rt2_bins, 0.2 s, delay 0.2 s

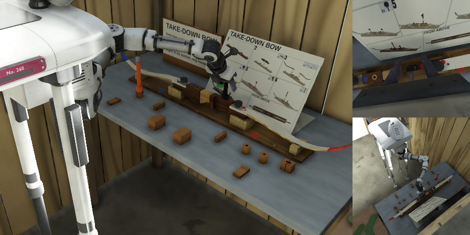R 878 -89 946, 55 0 -83, 0 -100 0, 54. Base. Camera -316 -922 1682, 62 58 -53, 69 -73 1

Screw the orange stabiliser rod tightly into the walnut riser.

0 126 128 137 128 128 128 125 128 128 128
